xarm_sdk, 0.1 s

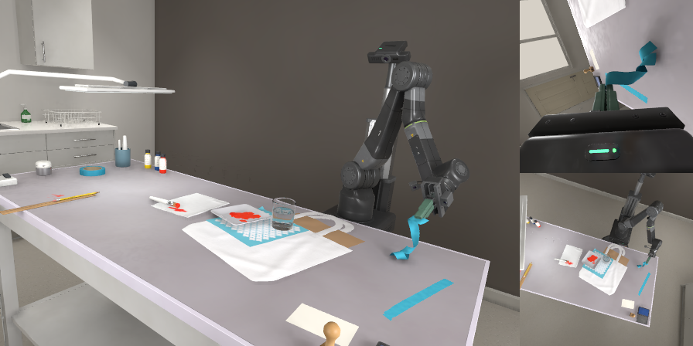R 437 319 136, 87 -15 -46, -43 21 -88, 2. Camera 1458 490 450, -79 -57 -23, -59 80 7
arm.set_servo_cartesian([437.3, 318.6, 135.6, -117.7, 6.5, -103.4])
arm.set_gripper_position(12)

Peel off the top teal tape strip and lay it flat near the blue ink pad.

arm.set_servo_cartesian([441.2, 317.7, 149.9, -117.6, 6.5, -103.4])
arm.set_gripper_position(0)
